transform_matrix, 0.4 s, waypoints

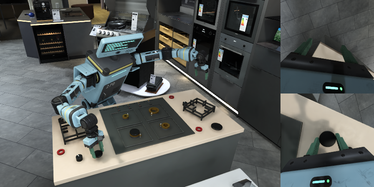R 549 -577 909, 19 1 -98, 7 -100 0, 53. L 620 574 997, 4 20 -98, 98 -19 1, 95. Base. Camera 1318 -1127 1812, -55 67 -49, 77 64 0
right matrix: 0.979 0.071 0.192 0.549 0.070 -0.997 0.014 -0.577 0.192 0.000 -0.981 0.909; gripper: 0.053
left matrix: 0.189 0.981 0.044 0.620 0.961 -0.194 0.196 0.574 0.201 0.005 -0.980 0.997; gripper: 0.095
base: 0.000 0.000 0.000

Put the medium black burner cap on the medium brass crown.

right matrix: 0.981 -0.008 0.195 0.593 -0.006 -1.000 -0.008 -0.441 0.195 0.007 -0.981 0.937; gripper: 0.043
left matrix: 0.189 0.981 0.044 0.620 0.961 -0.194 0.196 0.575 0.200 0.005 -0.980 0.997
